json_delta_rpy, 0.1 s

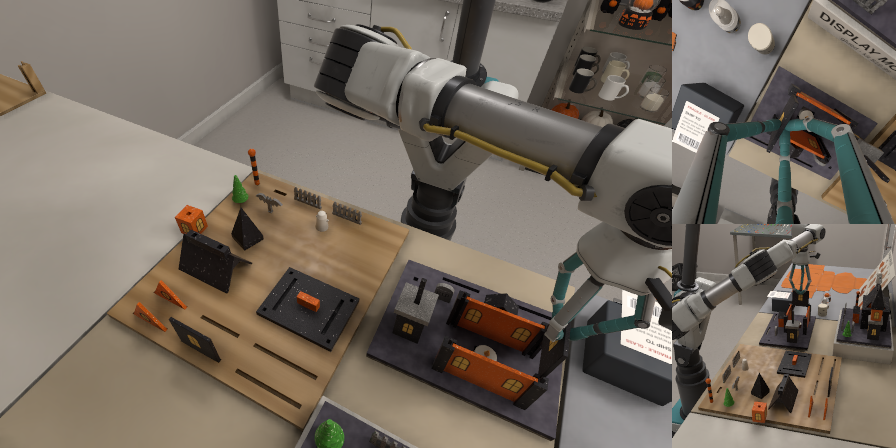R 489 275 170, -1 2 -100, 1 -100 -2, 1, tips 0 -11 198, 6 3 198, -3 3 198. Base. Camera 857 118 651, -61 -30 -74, -46 89 1

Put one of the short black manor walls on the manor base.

{"arm": {"grip": 0.03}}
